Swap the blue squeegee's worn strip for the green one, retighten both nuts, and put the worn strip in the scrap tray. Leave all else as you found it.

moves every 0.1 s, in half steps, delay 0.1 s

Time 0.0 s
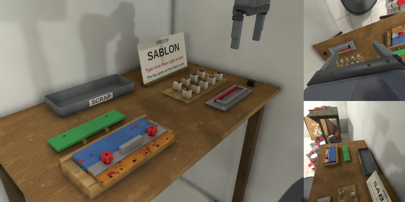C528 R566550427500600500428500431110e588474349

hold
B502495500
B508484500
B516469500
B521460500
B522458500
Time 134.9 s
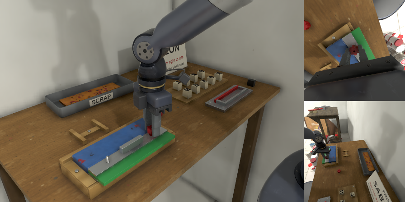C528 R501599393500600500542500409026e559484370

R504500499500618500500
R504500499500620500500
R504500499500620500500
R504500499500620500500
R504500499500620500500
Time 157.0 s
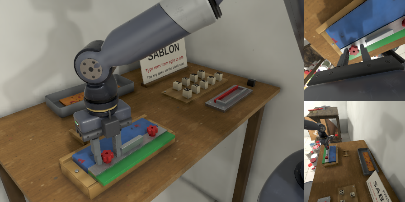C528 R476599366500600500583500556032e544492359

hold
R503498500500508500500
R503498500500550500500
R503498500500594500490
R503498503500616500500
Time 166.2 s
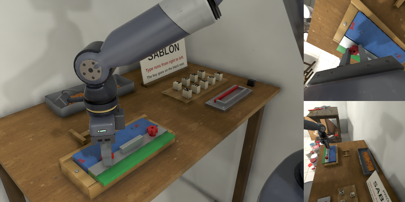C528 R476599366500600500489500599027e544493359

hold
hold
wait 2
R503498500500450500500
R503498500500400500500
R503500500500382500500
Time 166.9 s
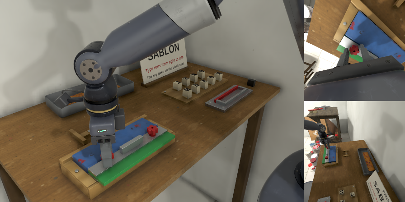C528 R476599366500600500477500597036e544493359

R503500500500382500500
R501498501500382500500
R501498501500382500500
R501498501500380500500
R503498500499378499500
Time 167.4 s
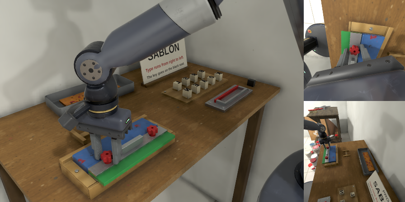C528 R476599366500600500403500524036e544492359

R503498500499380499500
R503498500500380500500
R503498500500380500500
R503498500500382500500
R501500501500380500500
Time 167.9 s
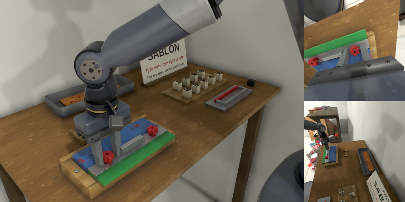C528 R476599366500600500436500423036e544492359

R501500501500378500500
R501498501500380500500
R503498500500380500500
R503498500500382500500
R501498499500380500500
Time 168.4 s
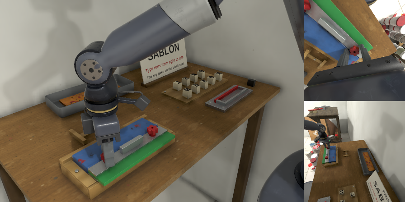C528 R476599366500600500541500409036e544492359

R500498500500380500500
R503498500500382500500
R503498500500380500500
R503498500500382500500
R501500501500398500500
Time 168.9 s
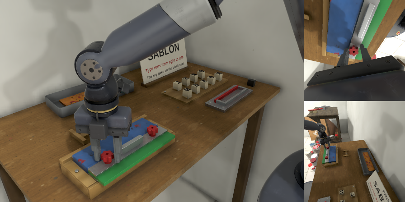C528 R476599366500600500600500497036e544492359

R501500501500420500500
R501498501500450500500
R503498500500476500482
hold
R503498500500498500500
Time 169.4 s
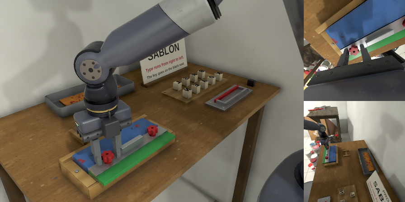C528 R476599366500600500582500557036e544493359

hold
R504498502500508500500
R504498502500550500500
R504498502500594500500
R504498502500616500500
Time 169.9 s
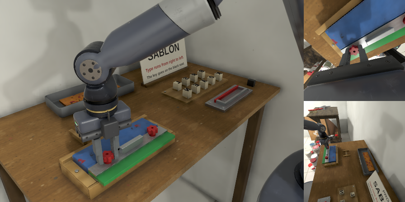C528 R476599366500600500589500545026e544493359

R504498502500620500500
R504498502500620500500
R504498502500622500500
R504498502500624500500
R504498502500624500500
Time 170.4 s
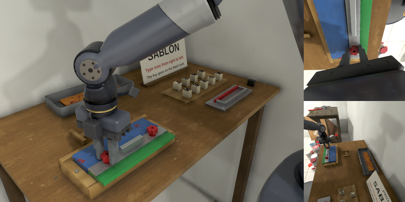C528 R475599366500600500581500442026e544493359

R504498502500622500500
R506498500500620500500
R506498500500620500500
R506498500500622500500
R506498500500622500500
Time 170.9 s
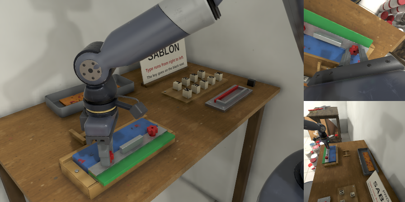C528 R475599366500600500483500401026e544493359

R506498500500624500500
R506498500500622500500
R506498500500622500500
R506498500500624500500
R506498500500622500500
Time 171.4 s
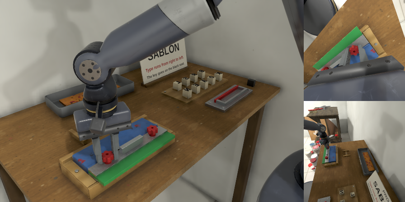C528 R475599366500600500404500472026e544493359

R504498499501620501500
R504498499501620501500
R504498499501622501500
R503498500500618500500
R503498500500604500500
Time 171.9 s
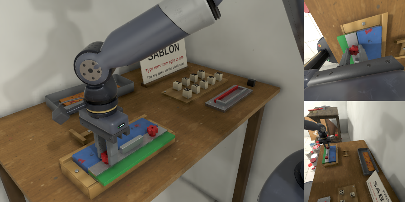C528 R476599366500600500432500574026e544493359

R503498500501582501500
R503498500501552501500
R503498500503526500510
hold
R503498500500502500500
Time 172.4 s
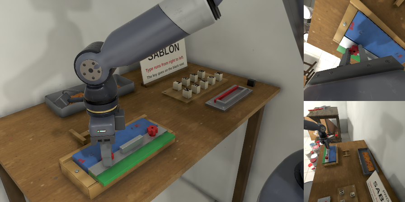C528 R476599366500600500490500599028e544493359

hold
hold
hold
R503498500500450500500
R503498500500400500500
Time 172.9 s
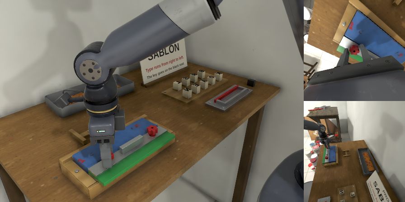C528 R476599366500600500487500599036e544493359

R503498500500382500500
R501498501500382500500
R501498501500382500500
R501500501500380500500
R503500500500380500500
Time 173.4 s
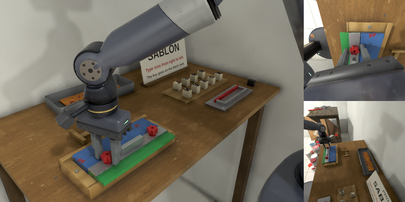C528 R476599366500600500406500534036e544493359

R503498500500380500500
R503498500499380499500
R503498500499380499500
R501498501500382500500
R501498501500382500500
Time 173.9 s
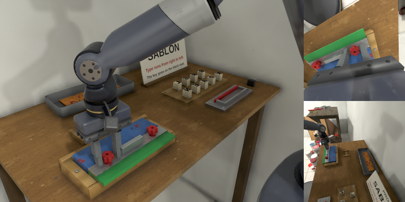C528 R476599366500600500428500430036e544493359

R503498500500380500500
R503498500500380500500
R503498500500380500500
R500498500499380499500
R500498500499380499500
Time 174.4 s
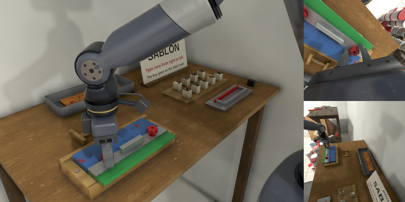C528 R476599366500600500531500405036e544492359

R501500501500380500500
R504500502500380500500
R503498500500380500500
R503498500500382500500
R501498499500384500500
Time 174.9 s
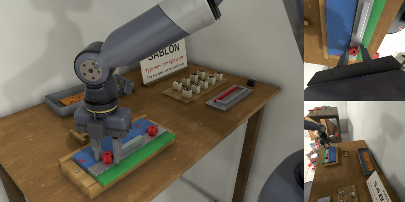C528 R476599366500600500599500487036e544493359

R503498500500400500500
R501498501500418500500
R501498501500448500500
R503500500500476500482
R503500500
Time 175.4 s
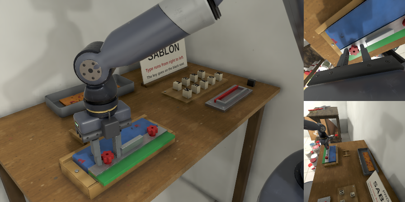C528 R476599366500600500583500556035e544493359

R503498500499498501500
hold
R504498502500508500500
R504498502500550500500
R504498502500592500490
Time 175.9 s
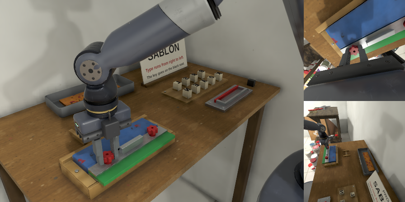C528 R476599366500600500585500553026e544493359

R504498502500614500500
R504498502500618500500
R504498502500620500500
R504498502500618500500
R504498502500618500500
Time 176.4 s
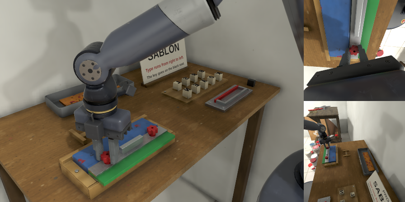C528 R475599366500600500589500454026e544493359

R504498502500618500500
R504498502500620500500
R506498500500618500500
R506498500500620500500
R506498500500620500500
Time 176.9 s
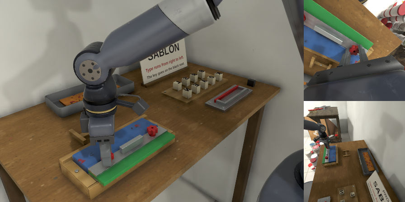C528 R475600366500600500500500400026e544493359

R506498500500618500500
R506498500500618500500
R506498500500618500500
R506498500500618500500
R506498500500618500500
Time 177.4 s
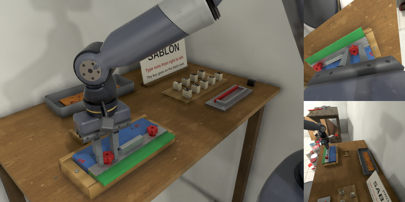C528 R475600366500600500412500453026e544493359

R504498499500618500500
R504498499500620500500
R504498499501616501500
R504498499501600501500
R504498499500578500500
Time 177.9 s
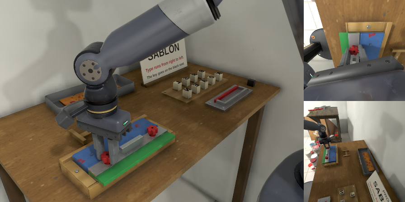C528 R476600366500600500416500554026e544493359

R503498500500552500500
R503498500500528500500
hold
hold
R503498500500504500511
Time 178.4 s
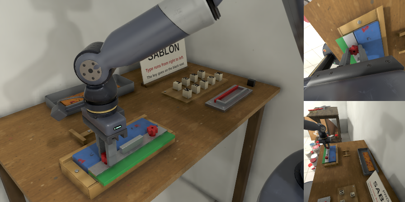C528 R476600366500600500437500578026e544493359

hold
hold
hold
R503496500
R503480500
R503458500501500501505
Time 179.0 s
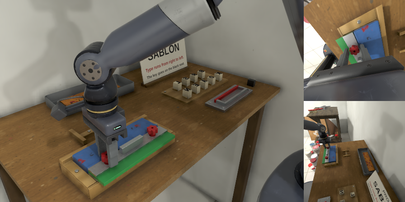C528 R476599366500600500438501579037e544493359

R506430497
R509412492500500500522
R517406483
R526412478500500500524
R527426477
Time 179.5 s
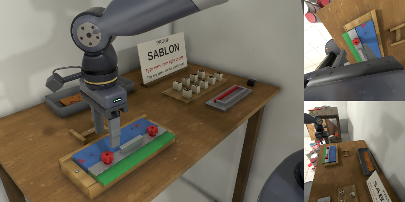C528 R478581364500600500438500579060e553486357

R523444478500500500511
R517460483
R513476490
R507488496
hold
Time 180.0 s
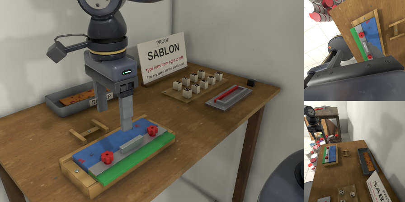C528 R483567359499600500438500579080e562481355

hold
hold
hold
hold
hold
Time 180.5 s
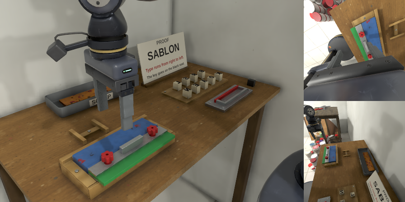C528 R483567359500600500438500579080e562481355

hold
hold
hold
hold
hold
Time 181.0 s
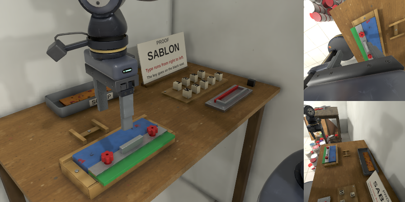C528 R483567359500600500438500579080e562481355

done
